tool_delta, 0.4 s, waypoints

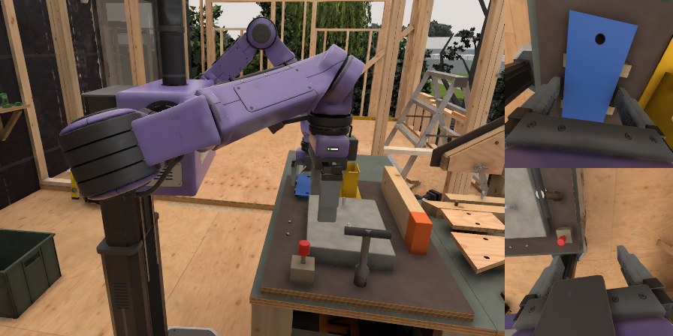R 125 251 535, 0 100 0, -4 0 -100, 94. L 205 458 1122, 0 100 0, 98 0 -18, 94. Base. Camera 504, 0 34 94, 100 -1 0

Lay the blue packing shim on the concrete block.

R500500500 L500500502500500500500 B500500500
